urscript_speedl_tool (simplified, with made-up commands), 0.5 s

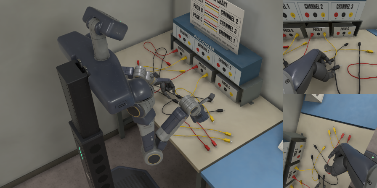R 219 1238 1183, 6 43 90, 47 78 -41, 13, tips 16 27 124, 15 67 125, 7 43 74, -10 40 66, -22 39 59. L 85 1369 1425, 40 81 -43, -72 0 -69, 13, tips 15 -27 124, 15 -67 125, 7 -44 74, -10 -41 66, -21 -40 59. Base. Camera 2266, -4 69 72, 100 6 0

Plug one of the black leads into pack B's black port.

right: speedl(in_tool([0.000, 0.000, 0.000, 0.00, 0.00, 0.00]), a=5)
right: rq_move(220)
right: set_thumb([0.000, 0.000, 0.000])
right: set_index([0.000, 0.000, 0.000])
right: set_middle([0.000, 0.000, 0.000])
right: set_ring([0.000, 0.000, 0.000])
right: set_little([0.000, 0.000, 0.000])
left: speedl(in_tool([0.006, -0.013, 0.070, 0.06, 0.00, -0.09]), a=5)
left: rq_move(220)
left: set_thumb([0.000, 0.000, 0.000])
left: set_index([0.000, 0.000, 0.000])
left: set_middle([0.000, 0.000, 0.000])
left: set_ring([0.000, 0.000, 0.000])
left: set_little([0.000, 0.000, 0.000])
set_base([0.000, 0.000, 0.000])
